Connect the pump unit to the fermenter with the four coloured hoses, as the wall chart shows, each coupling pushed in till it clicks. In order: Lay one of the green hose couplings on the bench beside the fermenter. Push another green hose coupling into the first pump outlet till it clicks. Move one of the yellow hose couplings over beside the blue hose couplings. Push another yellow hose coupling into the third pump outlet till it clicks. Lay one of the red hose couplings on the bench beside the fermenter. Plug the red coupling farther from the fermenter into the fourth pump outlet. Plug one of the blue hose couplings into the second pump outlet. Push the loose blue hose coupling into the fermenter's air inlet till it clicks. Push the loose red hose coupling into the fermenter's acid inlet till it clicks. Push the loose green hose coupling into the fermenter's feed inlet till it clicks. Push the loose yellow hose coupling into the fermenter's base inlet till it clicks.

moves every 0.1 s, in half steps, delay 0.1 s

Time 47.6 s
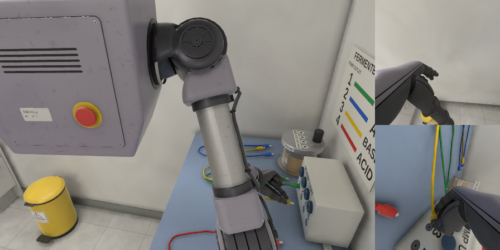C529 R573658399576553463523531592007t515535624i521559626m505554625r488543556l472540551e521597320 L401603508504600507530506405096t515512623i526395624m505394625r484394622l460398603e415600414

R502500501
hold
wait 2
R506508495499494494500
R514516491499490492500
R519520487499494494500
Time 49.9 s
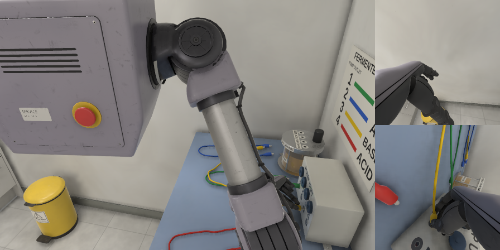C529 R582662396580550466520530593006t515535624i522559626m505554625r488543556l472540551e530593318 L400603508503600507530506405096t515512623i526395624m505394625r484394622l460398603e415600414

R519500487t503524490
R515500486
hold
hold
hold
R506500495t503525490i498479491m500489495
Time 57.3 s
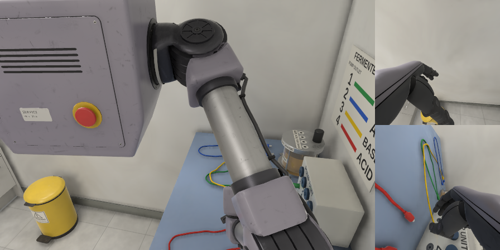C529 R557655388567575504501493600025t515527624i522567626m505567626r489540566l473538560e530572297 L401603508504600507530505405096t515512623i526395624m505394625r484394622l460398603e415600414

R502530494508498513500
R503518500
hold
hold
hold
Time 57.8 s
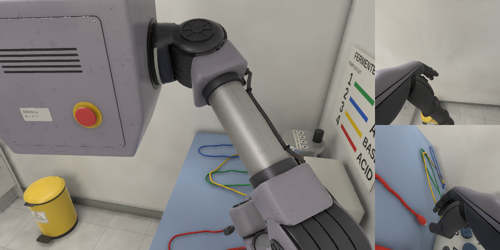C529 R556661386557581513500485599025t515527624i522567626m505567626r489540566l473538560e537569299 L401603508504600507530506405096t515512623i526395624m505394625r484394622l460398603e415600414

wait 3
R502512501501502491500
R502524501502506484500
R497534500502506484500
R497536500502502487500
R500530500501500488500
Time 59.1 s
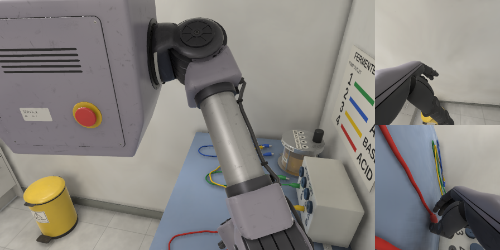C529 R556671386570570513500482598025t515527624i522566626m505567626r489540566l473538560e526581302 L401603508504600507530506405096t515512623i526395624m505394625r484394622l460398603e415600414

R502502501500500497500t501505500i499494500m500494500
R500502500500500497500t501504500i499494500m500494500
R500500500501500496500t501504500i499494500m500494500
R500500500501500496500t501500500i500498500m500494500
R500502500501500496500i500499499m500494500
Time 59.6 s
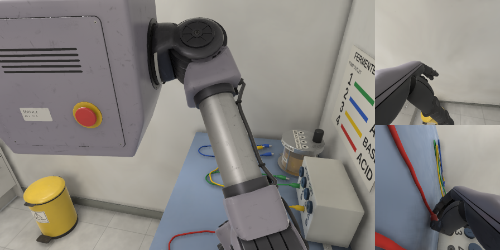C529 R556671386573567513499482598011t515532625i521559626m505558626r489540566l473538560e525582303 L401603508504600507530506405096t515512623i526395624m505394625r484394622l460398603e415600414

R498502499501500496500t501506498i500494498m500498498
R498502499501500496500t501515496i499490497m500495497r500500498l500500498
Rt502522493i499487496m500491494r500500497
R500496500t502520494l500500497
R500490500r500500497
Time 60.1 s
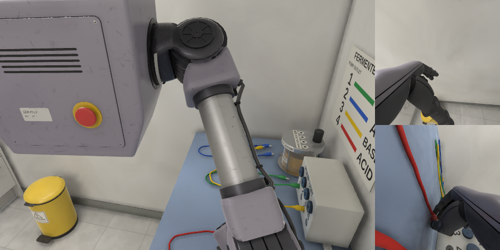C529 R556671386575564513498481598008t514533624i521557626m505555625r489540564l473538558e523583303 L401603508504600507530506405096t515512623i526395624m505394625r484394622l460398603e415600414

R500478500t504519493i499487495m500492496r500500497l500500498
R500466500t504520493i499486495l500500498
R500460500r500500497l500500498
R500460500l500500498
R500476500t503521493i499485494r500501497l500501498
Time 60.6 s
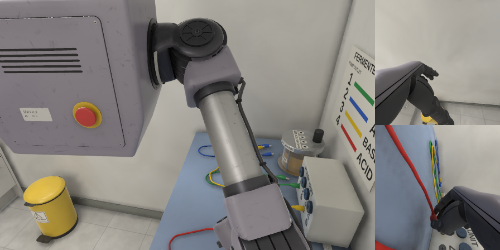C529 R556665386575565513498482598007t514533624i521558626m505554624r489540560l473538555e525579300 L401603508504600507530505405096t515512623i526395624m505394625r484394622l460398603e415600414

R500492500t503521492l500501498
Rr500501498l500501498
hold
R500498500
R501488506t504521492m500493497r500501499l500501499
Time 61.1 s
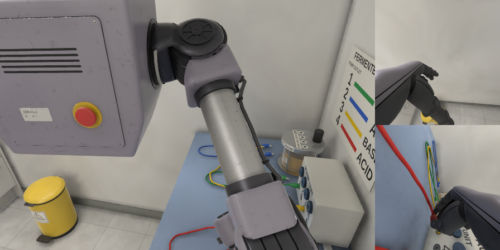C529 R556661386575564513498482598007t514534624i521558626m505554624r488541557l473539552e525577299 L401603508504600507530506405096t515512623i526395624m505394625r484394622l460398603e415600414

R505474516500498497500
R511466545500496497500
R517464575
R522474593501496498500
R524486599501494498500
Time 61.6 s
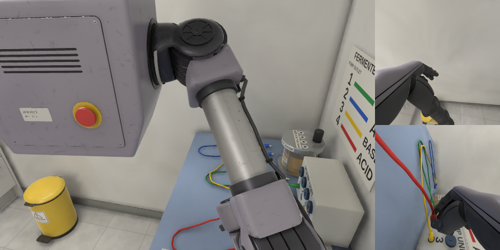C529 R558655395576564514497482598007t514534624i521558626m505554625r488542556l472540551e528578301 L401603508504600507530505405096t515512623i526395624m505394625r484394622l460398603e415600414

R523494604501494498500
R523496604501496498500
R525498602501496498500
R525500602498494499500i499484493m500494497r500501500
R525502602498494499500
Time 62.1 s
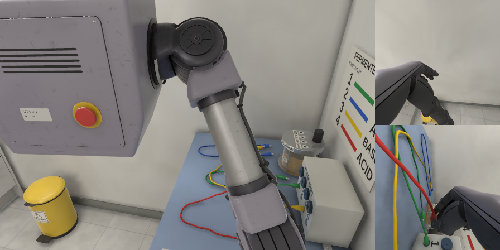C529 R565653423576562518492481598007t514534624i521558626m505554625r488542556l472540551e530593317 L401603508503600507530506405096t515512623i526395624m505394625r484394622l460398603e415600414

R523506604501496498500
R523520601501496498500
R521536590500494500500
R519552573500494500500
R514562552501496498500
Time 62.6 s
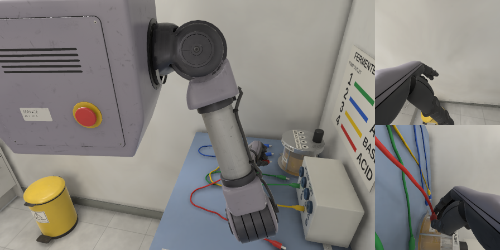C529 R571657450576562522487482597007t514534624i521558626m505554625r488543556l472540551e529605341 L401603508503600507530506405096t515512623i526395624m505394625r484394622l460398603e415600414

R506556526500496500500
R502542507
R501526498
R501514498
R500508500t505521492m500495498
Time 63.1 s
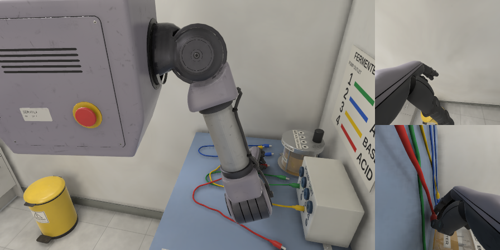C529 R573670458576561524484482597007t514534624i521558626m505554625r488543556l472540551e530607352 L401603508504600507530506405096t515512623i526395624m505394625r484394622l460398603e415600414

R500506500t503516495i499487496m500496499
Rt501506499i500496499m500499500
R500500500499500504500t499500500i500500499m500500499
R501500498498500506500t500499500i500500499m500501500
R501500498499500504500i500501500m500501500
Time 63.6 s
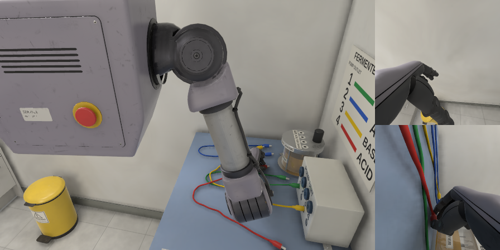C529 R573671458575562524484482597009t514532625i521559626m505555625r488543556l472540551e530607353 L401603508504600507530506405096t515512623i526395624m505394625r484394622l460398603e415600414

R500500500499500504500t500500499i500501500m500501500
R502498501498500506500t500498500i500503500m500503500
R502488501497500508500t501494500i501507500m500510500r500499503l500499502
R502478501497500510500t501493500i501507499m500511500r500499505l500499504
R502466501497500515500t501496500m500508500r500499505l500499504
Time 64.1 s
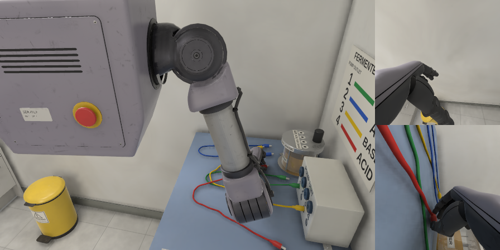C529 R573670458571567523485483597016t514529624i522562626m505559625r488543556l472540552e530607352 L401603508504600507530506405096t515512623i526395624m505394625r484394622l460398603e415600414

R503462500497500515500t500499500r500499505l500499505
R500476500497500510500t500502500r500499505l500499504
Rr500499504l500499503
Rt500501500r500499503
Rl500500501
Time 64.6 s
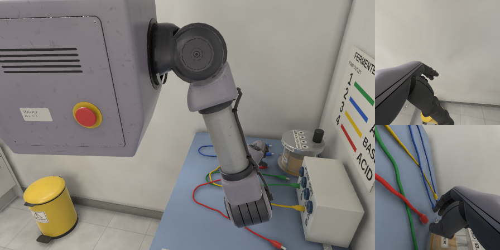C529 R573664458564574521487483598025t515527624i522567625m505567625r489541565l473538558e529607350 L401603508504600507530506405096t515512623i526395624m505394625r484394622l460398603e415600414

R500498500
R498486496500504500500
R498476486500508500500
R491474454499516502500
R485478422500524503500
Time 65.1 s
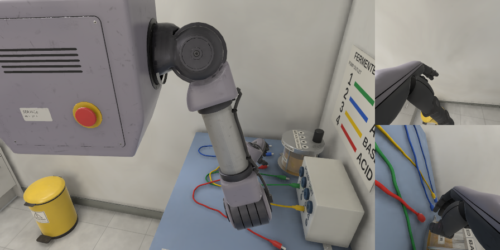C529 R573660455565574518491483598025t515527624i522567625m505567625r489540566l473538559e529607348 L401603508504600507530506405096t515512623i526395624m505394625r484394622l460398603e415600414

R482486403500528503500
R481492397500530503500
R482494395500530503500
R481494397500530503500
R481494394500530503500
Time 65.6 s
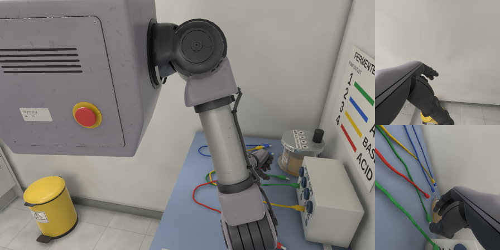C529 R568657428565576502517483597025t515527624i522567625m505567625r489540566l473538559e525602329 L401603508504600507530505405096t515512623i526395624m505394625r484394622l460398603e415600414

R481494394500530503500
R483494398500530503500
R484494397500530503500
R484494397499530504500
R482494395499530504500
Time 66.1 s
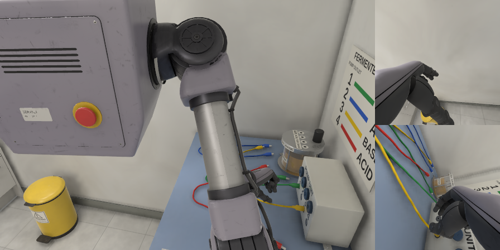C529 R563655399560579485544483588025t515527624i522567625m505567625r489540566l473538559e518592311 L401603508504600507530505405096t515512623i526395624m505394625r484394622l460398603e415600414

R483496398500530503500
R484500399499528502500
R490514411499526502500
R496528430500522503500
R503530462500514503500
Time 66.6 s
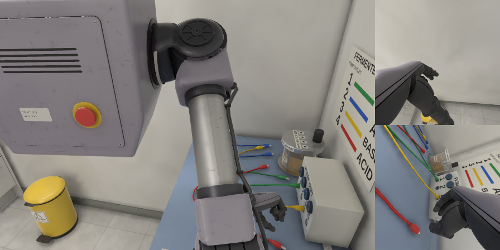C529 R559656372552580471566484574025t515527624i522567625m505567625r489540566l473538559e511581299 L401603508504600507530505405096t515512623i526395624m505394625r484394622l460398603e415600414

R505528484
R504516498498502499500
hold
hold
hold
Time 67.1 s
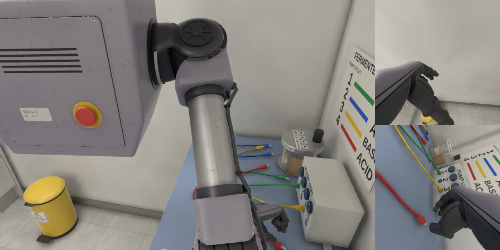C529 R559661369550580468569485571025t515527624i522567625m505567625r489540566l473538559e510581299 L401603508504600507530506405096t515512623i526395624m505394625r484394622l460398603e415600414

hold
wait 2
R502514501496504495500
R502526501493506490500
R500534503491504489500
R499538502491502489500
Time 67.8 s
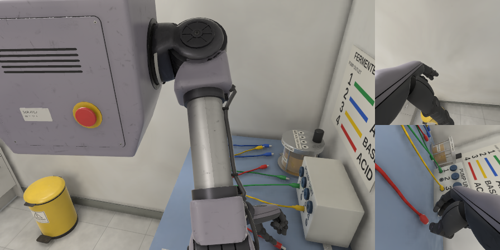C529 R560664369552578465570484569025t515527624i522567625m505567625r489540566l473538559e509584302 L401603508504600507530506405096t515512623i526395624m505394625r484394622l460398603e415600414

R500532500493500492500
R499524502495500494500
R500514500496500495500
R498510499497500498500t500502500i500499500m500499500
R500504500497500498500t500505500i500496500m500496500
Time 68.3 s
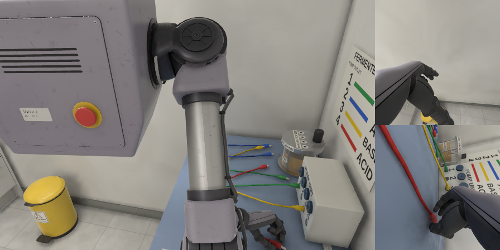C529 R560671369558571460570483570025t515527624i522567625m505567625r489540566l473538559e506590308 L401603508504600507530506405096t515512623i526395624m505394625r484394622l460398603e415600414

R500502500498500496500
R500502500498500496500t501504500i500496500m500496500
Rt501504500i500496500m500496500
R500502500497500498500t501504500i500496500m500496500
R500502500498500496500t501504500i500496500m500496500
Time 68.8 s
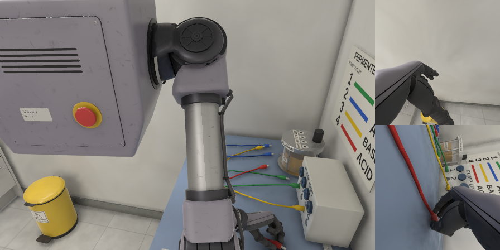C529 R560671369560568458569483570014t514532624i522562625m505561625r489540566l473538559e505591309 L401603508504600507530506405096t515512623i526395624m505394625r484394622l460398603e415600414

R499500502498500496500t501500500i500500501m500496500
R499500502498500496500i500501500m500496500
R500502500498500496500t501505499i500497499m500499499
R500500500497500498500t501514496i499493498m500496498r500500498l500500498
R500496500t502518494i499491497m500494496r500500497
